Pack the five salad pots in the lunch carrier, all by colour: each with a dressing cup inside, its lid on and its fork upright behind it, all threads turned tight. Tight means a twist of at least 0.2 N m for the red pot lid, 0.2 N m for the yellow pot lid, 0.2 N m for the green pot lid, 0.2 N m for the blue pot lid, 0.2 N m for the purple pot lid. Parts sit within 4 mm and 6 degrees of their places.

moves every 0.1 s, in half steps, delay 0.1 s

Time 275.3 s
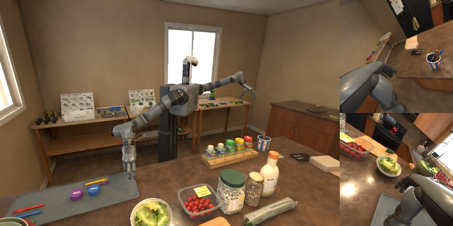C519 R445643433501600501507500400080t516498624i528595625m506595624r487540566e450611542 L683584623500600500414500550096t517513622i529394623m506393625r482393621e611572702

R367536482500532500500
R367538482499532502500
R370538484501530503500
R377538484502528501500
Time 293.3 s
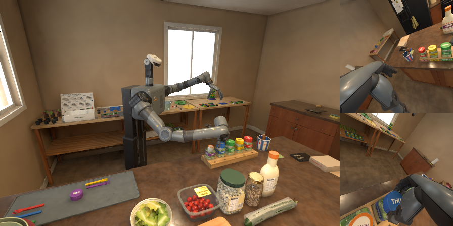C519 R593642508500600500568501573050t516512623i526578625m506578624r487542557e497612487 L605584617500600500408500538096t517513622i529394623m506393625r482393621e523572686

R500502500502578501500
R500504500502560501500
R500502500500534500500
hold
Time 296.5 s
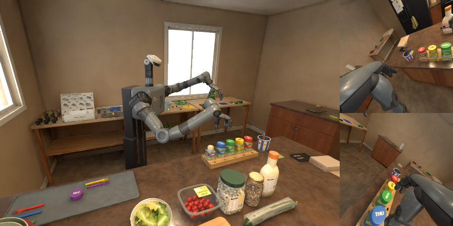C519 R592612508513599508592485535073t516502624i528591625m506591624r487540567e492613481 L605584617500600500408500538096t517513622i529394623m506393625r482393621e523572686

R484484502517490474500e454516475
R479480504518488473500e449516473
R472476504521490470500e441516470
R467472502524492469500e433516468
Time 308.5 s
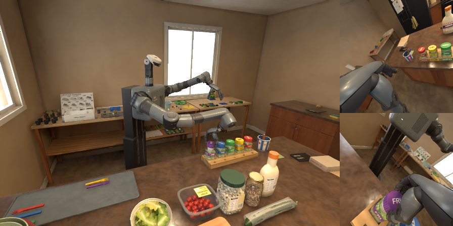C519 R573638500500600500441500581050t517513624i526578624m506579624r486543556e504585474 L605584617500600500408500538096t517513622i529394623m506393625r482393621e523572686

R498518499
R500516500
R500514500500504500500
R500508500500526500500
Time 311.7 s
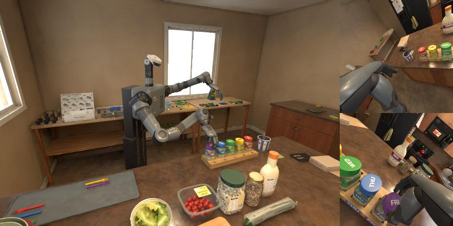C519 R573637500500600501544500410054t517510624i527580625m506581625r486543556e488614477 L605584618500600500408500538096t517513622i529394623m506393625r482393621e523572686

R436452439500414500500t500492500i501509500m500509500r500498504
R421464424500394500500t500494500i501508500r500497506 L496498494
R418470421500390500500r500498507
R425472430499406497500r500499506
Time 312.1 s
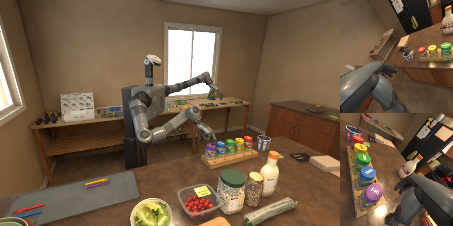C519 R560627488500600500589501454069t517504624i527589625m506589625r487540561e466607459 L605584617500600500408500538096t517513622i529394623m506393625r482393621e523572686

R438474445499428497500r500500505 L502502505
R467484469500460500500
R489496489
R501502498
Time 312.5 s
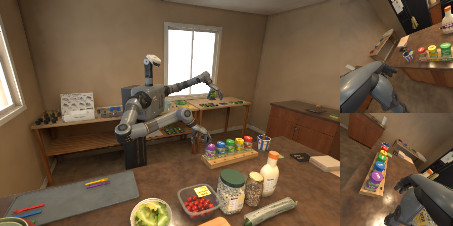C519 R549623478501600500600499497070t517503624i527589625m506590625r487540566e441595451 L605584617500600500408500538096t517513622i529394623m506393625r482393621e523572685

R501502498500500500500 L501500498
hold
hold
hold
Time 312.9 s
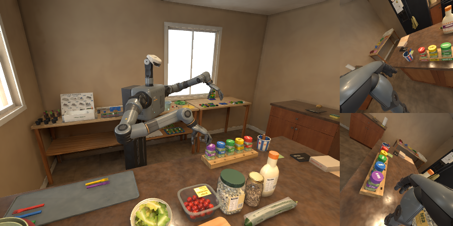C519 R549623477500600500600500497070t517503624i527590625m506590625r487540567e441595451 L605584617500600500408500538096t517513622i529394623m506393625r482393621e523572686

hold
B500500498
L500500500 B500500491
B500500481
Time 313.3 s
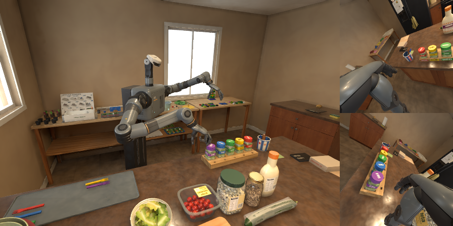C519 R549623477500600500600500497070t517503624i527590625m506590625r487540567e441595451 L605584617500600500408500539096t517513622i529394623m506393625r482393621e523572686

B500500470
L500498496 B500500462
R499500497 B500500454
R499500497 L499500497 B500500447
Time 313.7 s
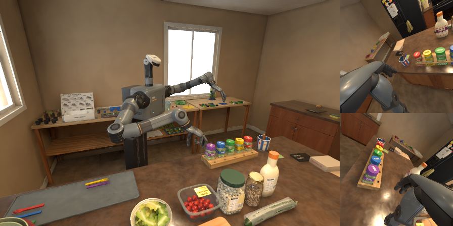C519 R538623467500600500599500486070t517503624i527590625m506590625r487540567e427595452 L608584600500600500413500548096t517513622i529394623m506393625r482393621e535572677

B500500439
R498500499 L499500497 B500500433
R496500498500502500500 B500500428
B500500424
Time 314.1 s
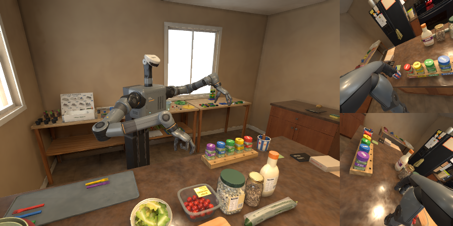C519 R515623452500600500594500467070t517503624i527590625m506590625r487540567e403595459 L610584568500600500423500564096t517513622i529394623m506393625r482393621e552571658

B500500420
B500500417
B500500416
B500500417
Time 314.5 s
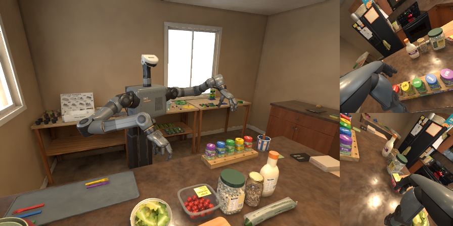C519 R487623441500600500585500447070t517503624i527590625m506590625r487540567e383595469 L604584535500600500439500579096t517513622i529394623m506393625r482393621e565571639

B500500418
B500500420
B500500423
B500500428
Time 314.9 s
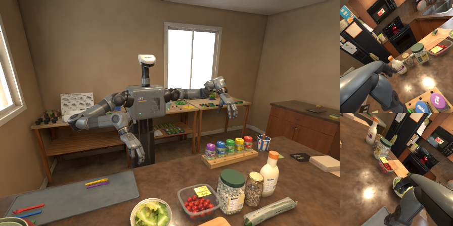C519 R453623436500600500570500428070t517503624i527590625m506590625r487540567e359595489 L590584499500600500459500591096t517513622i529394623m506393625r482393621e577571609

B500500434
B500500441
B500500448
R502500501 L501500503 B500500456
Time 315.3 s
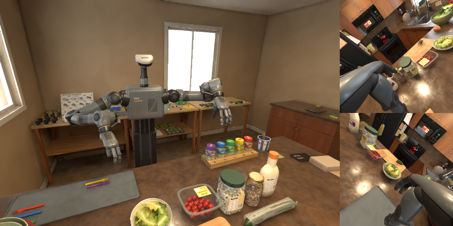C519 R426623438500600500555500416070t517503624i527590625m506590625r487540567e343595509 L572584474500600500477500597096t517513622i529394623m506393625r482393621e580571583

B500500464
B500500473
R503498499 L504500502 B500500483
R504498500500498500500 B500500492
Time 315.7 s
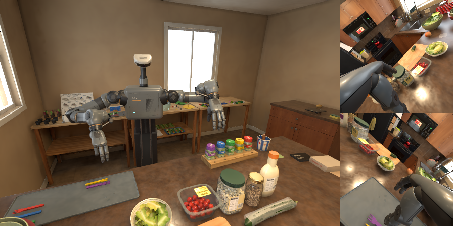C519 R412623441500600500546500411070t517503624i527590625m506590625r487540567e336595521 L561584463500600500487500599096t517513622i529394623m506393625r482393621e580572569

L504500502
hold
hold
hold
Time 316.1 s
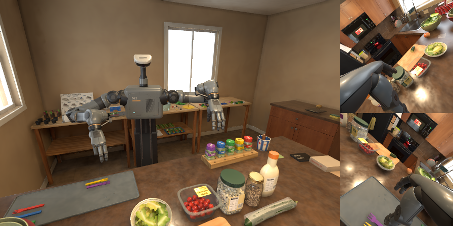C519 R412623442500600500546500411070t517503624i527590625m506590625r487540567e335595523 L561584462500600500488500599096t517513622i529394623m506393625r482393621e580572567

hold
hold
Lr500505501
Lr502527499
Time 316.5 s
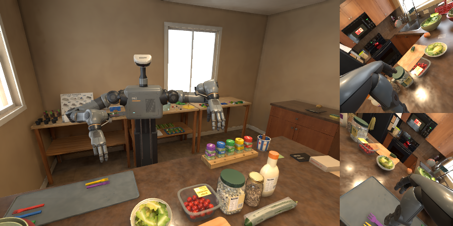C519 R412623442500600500546500411070t517503624i527590625m506590625r487540567e335595523 L561584462500600500488500599096t517513622i529394623m506393625r482394621e580572567

Lr505559479
Lr504559453
Lr502536449
hold
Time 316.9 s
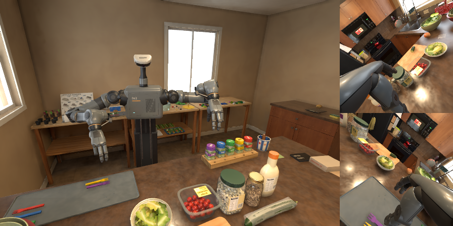C519 R412623442500600500547500411070t517503624i527590625m506590625r487540567e335595523 L561584462500600500488500599096t517513622i529394623m506393625r487457589e580572567

Lr500501488
Lr500500496
L511506509t500496501i500504501m500504500
L542522530500496500500t500490502i499509501m500510500
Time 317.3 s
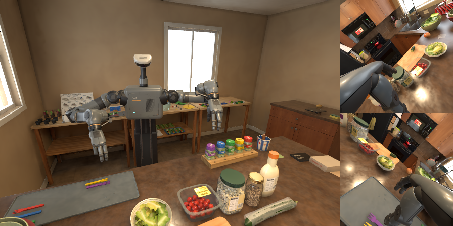C519 R412623442500600500546500411070t517503624i527590625m506590625r487540567e335595523 L562585462500600500488500599096t517512622i529395624m506394625r487460567e580573568

L572536551500490500500t500489501m500512500
L595548569500484500500i499505500m500505500
L605554577500476500500t500498500
L608556579502464501500t500494501i500505501m500504500r500500499
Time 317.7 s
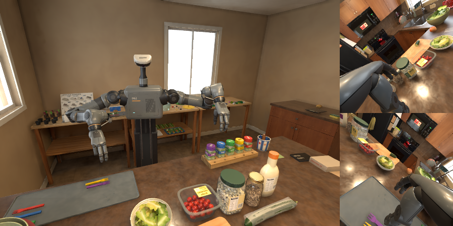C519 R412623442500600500546500411070t517503624i527590625m506590625r487540567e335595523 L577592474500600499480501598081t517501623i528403625m506403625r487460567e578585576

L607554576503452499500t500499500i500502500m500501500r500501500
L605554575503438499500t500496500m500501500r500500499
L605554575503424499500t500502500i500500499m500501500r500500501
L605554575503410499500m500501500
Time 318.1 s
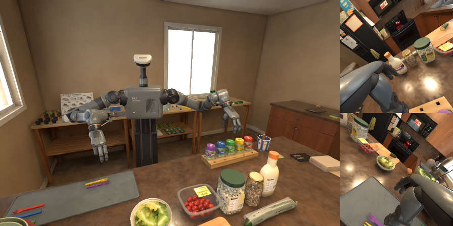C519 R412623442500600500547500411070t517503624i527590625m506590625r487540567e335595523 L599604491499600500444500583077t517498624i528406625m506405625r487460566e571597589

L605556575503402499500e488506523
L605556575503396499500e497502507
L605554575503390499500e503504488
L606554574501386498500r500500499e509504467
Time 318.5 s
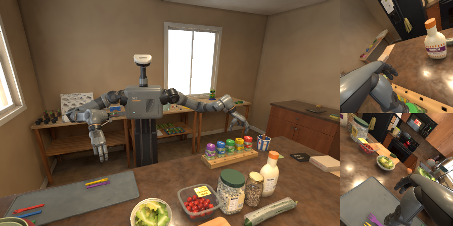C519 R412623442500600500547500411070t517503624i527590625m506590625r487540567e335595523 L622615507499600500403499524078t517501624i528406624m506406625r487460567e568599594

L607554572501388498500e515500452
L604556573503390499500e519500438
L596550567503400499500e518498430
L576540553503418499500e516492433
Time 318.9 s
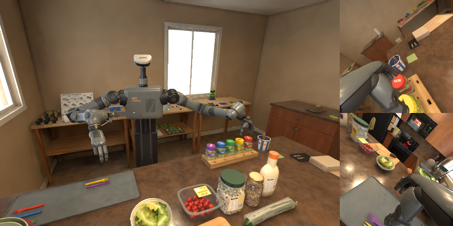C519 R412623442500600500546500411070t517503624i527590625m506590625r487540567e335595523 L643627524499600500415499447078t517501624i528406624m506406625r487460566e571600585

L552526536501444498500
L525512519501472498500
hold
hold
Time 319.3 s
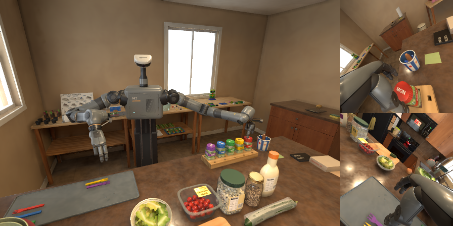C519 R412623442500600500546500411070t517503624i527590625m506590625r487540567e335595523 L653632531499600500438500421078t517501624i528406624m506406625r487460566e574599575

L500498500501500498500
L502506501t500497500i500505501m500504500
L501520503m500505500
L502530505t500497500
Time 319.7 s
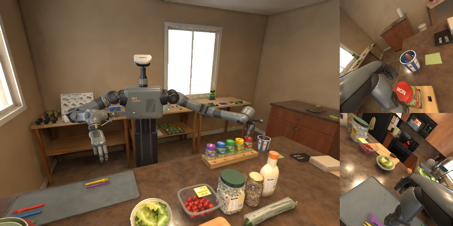C519 R412623442500600500546500411070t517503624i527590625m506590625r487540567e335595523 L653632531500600500438500421075t517499624i528409625m506408625r487460566e574599574

L503532503t500497500
L501528503t500496500i500502500m500503500
L498520499t500501500i500499500m500501500
L498512499t500499500i500500499m500501500
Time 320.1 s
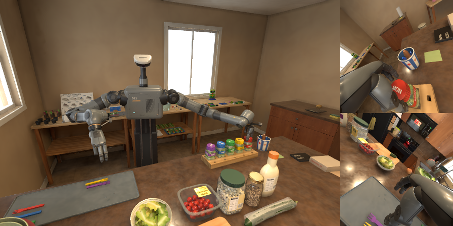C519 R412623442500600500546500411070t517503624i527590625m506590625r487540567e335595523 L653639531500600500438500421067t517496624i527412625m506412625r487460566e573601575

Lt500489500i500505500m500505500r500500498
Lt500501500i500499500m500499500r500500501
Lt500501499i500499500r500500501
hold
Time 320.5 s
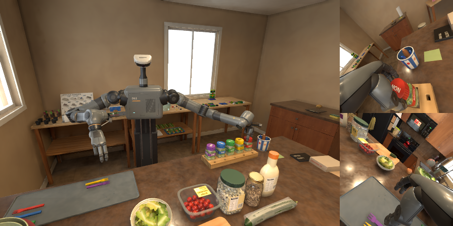C519 R412623442500600500546500411070t517503624i527590625m506590625r487540567e335595523 L653640531500600500438500421065t517494624i527412625m506412625r487460567e572602575

Lt500498500i500504500m500505500
Lt500495500m500505500
Lt500494500i500505500m500505500
Li500504500m500505500
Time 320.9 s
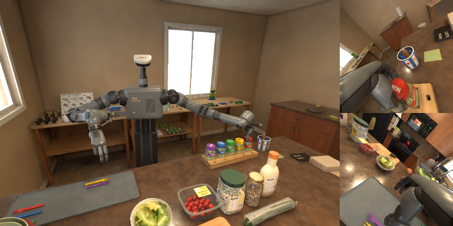C519 R412623442500600500546500411070t517503624i527590625m506590625r487540567e335595523 L653640531500600500438500421060t517492624i527415625m506416625r487460567e572602575

Lt500496500i500505500m500505500
Lt500501500i500505500m500505500
Li500505500m500501500
Lt499500500i500501500
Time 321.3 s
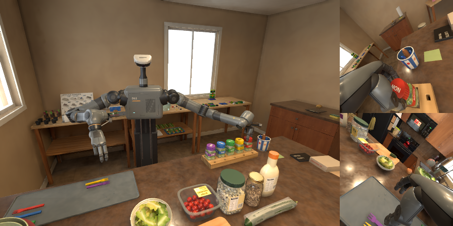C519 R412623442500600500546500411070t517503624i527590625m506590625r487540567e335595523 L653640531500600500438500421054t517491624i526421625m506420625r487460567e572602575

L500500500t500491500i500502500m500503499r500500499
Lt501482498i500506499m500507498r500500497
Lt502477497i499510499m500510498
Lm500510498r500500497
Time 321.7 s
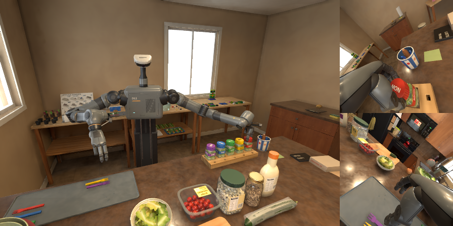C519 R412623442500600500546500411070t517503624i527590625m506590625r487540567e335595523 L653640531500600500438500421050t517488624i526421625m506420624r487460565e572602575

L500500500501510498500t502478497i499512499m500512498r500500497
L499500502501532498500i499512498r500500497
L499500502498560499500r500500497
L499500502498584499500e483490590
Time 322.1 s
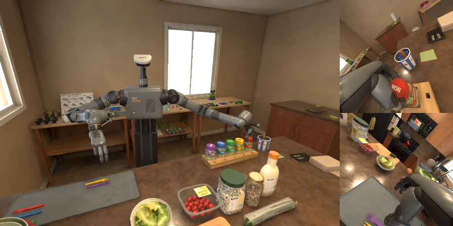C519 R412623441500600500546500411070t517503624i527590625m506590625r487540567e335595523 L653640531501600501427501432050t517488624i526422625m506421625r487460561e572602578

L498500504498600499500r500500497
L498500504500606500500
L499500502500608500500
L499500502498608499500r500499498e484472560
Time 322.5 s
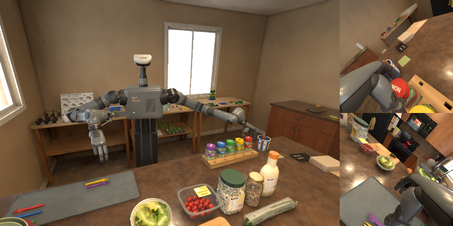C519 R412623442500600500546500411070t517503624i527590625m506590625r487540567e335595523 L653640531500600501400500509050t518488624i526422625m506422625r487460558e566599600

L498500504498606499500
L500500504498600499500
L500500504498594499500r500498499
L500500504498592499500
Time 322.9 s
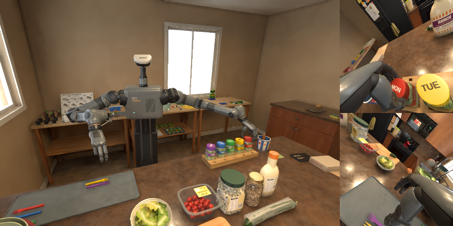C519 R412623442500600500546500411070t517503624i527590625m506590625r487540567e335595523 L652640531501600501427500568049t518488624i526422625m506422625r487459557e565593605

L501502503500594500500
L499502502499596502500
L500504500499598502500
L498504499499588502500
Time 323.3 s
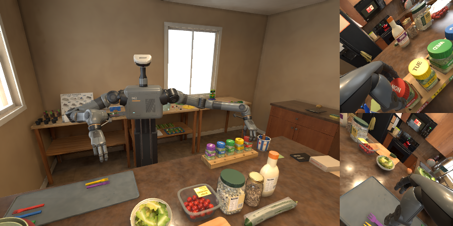C519 R412623442500600500546500411070t517503624i527590625m506590625r487540567e335595523 L653640532501600500496500600049t518487624i526422625m506421625r486457556e573589591

L498502499499568502500
L498504499499552502500
L497502501500532500500t500478496
hold
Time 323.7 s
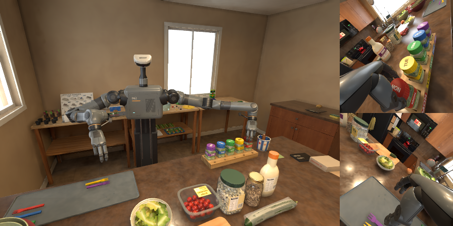C519 R412623442500600500546500411070t517503624i527590625m506590625r487540567e335595523 L653640532501600499533501594049t518488624i526422625m506422625r486457556e578585574

hold
L499500502
hold
hold
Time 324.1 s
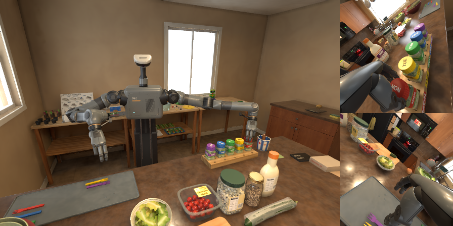C519 R412623442500600500547500411070t517503624i527590625m506590625r487540567e335595523 L653640532501600499535500594049t517487623i526422625m506421625r486457556e579584571

Lt501484498i500508499m500508498
L500498500t500495500i500502500m500502500
L500490500t500501500i500499500m500499500
L500484500499498502500t500501500i500499500m500499500
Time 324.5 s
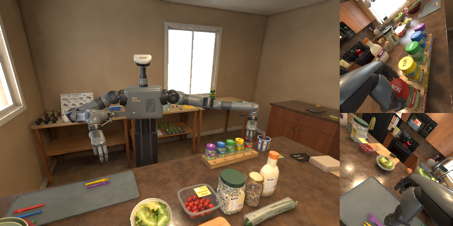C519 R412623442500600500546500411070t517503624i527590625m506590625r487540567e335595523 L653640532501600500535500594051t516488623i526421625m506421625r486457556e579584571

L500482500499480502500t500501500i500498500m500498500
L501482503502460501500t500502500i500498500m500498500
L500488504503440499500t500505500i501493500m500493500r500501502e474530606
L502492505500418500500t500507500i501491500m500491500r500502506
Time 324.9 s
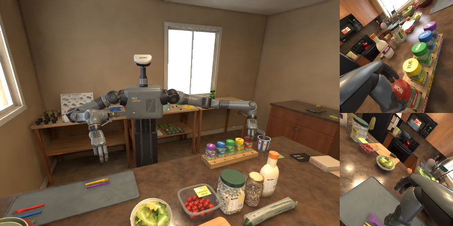C519 R412623442500600500546500411070t517503624i527590625m506590625r487540567e335595523 L653637532500600501509499600058t516491624i527417625m506417625r486457556e576587585

L502498505500402500500r500502507
L502498501500400500500t500503500i500497500m500497499r500502507
L501498498498404499500r500501505e470488568
L501500498498408499500
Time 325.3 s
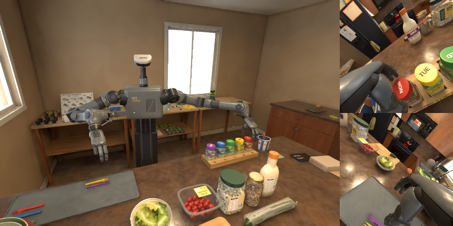C519 R412623442500600500547500411070t517503624i527590625m506590625r487540567e335595523 L653636532500600501442499581070t516497624i527410625m506410624r487460565e568588604

L501500498498408499500r500500502
L501502498498402499500
L502502496500394500500
L502502496500390500500
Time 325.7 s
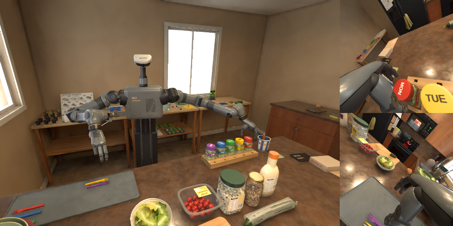C519 R412623442500600500547500411070t517503624i527590625m506590625r487540567e335594523 L653636532500600500403500524070t516497624i527410625m506410624r487460567e567590605

L502500496500388500500e529512434
L501502498501388503500
L501500498501388503500
L501502498502398501500
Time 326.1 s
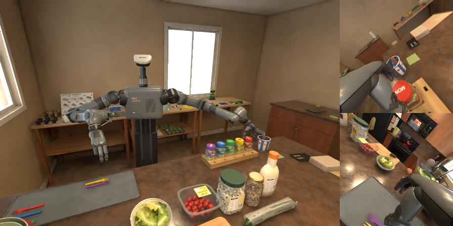C519 R412623442500600500546500411070t517503624i527590625m506590625r487540567e335595523 L653637532501600499416500445070t516497624i527410625m506410624r487460567e573593589

L501508498504416502500
L498514499501442503500
L498518499501474503500e502502468
L497518501
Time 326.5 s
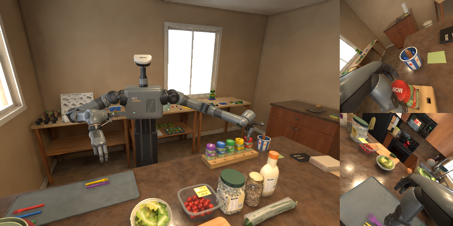C519 R412623441500600500546500411070t517503624i527590625m506590625r487540567e335595523 L653639531501600500448500415070t516497624i527410625m506410624r487460567e575595575

L499508502
hold
hold
hold
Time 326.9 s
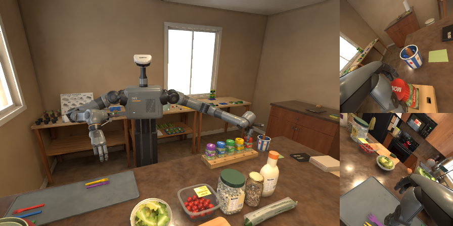C519 R412623442500600500546500411070t517503624i527590625m506590625r487540567e335595523 L653640532500600500447500415070t516497624i527410625m506410624r487460567e575595574

hold
Lt501497500i500502500m500503500
Lt501495500i500504500m500505500
Lt500495500i500504500m500505500
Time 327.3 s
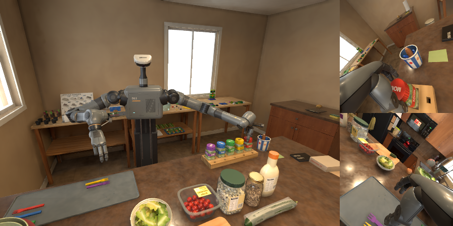C519 R412623442500600500547500411070t517503624i527590625m506590625r487540567e335595523 L653640532500600500447500415066t517495624i527412625m506413624r487460567e575595575

Lt500495500i500505500m500505500
Lt500495500i500505500m500505500
Lt500495500i500505500m500505500
Lt500496500i500505500m500505500
